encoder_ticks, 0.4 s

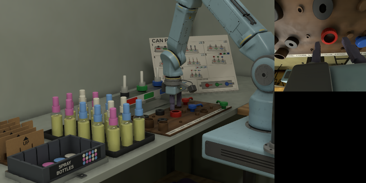R joints 4 41 -3 118 -1 25 -32, 505 -49 833, 0 0 -100, 26 -97 0, 53. Torso joints 518. Base. Camera -595 1309 1298, 67 -71 -22, -73 -69 -2
2091,2510,2013,3390,2034,2329,1685,53,518,0,0,2048

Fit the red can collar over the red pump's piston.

2097,2541,2017,3390,2045,2288,1693,39,518,0,0,2048
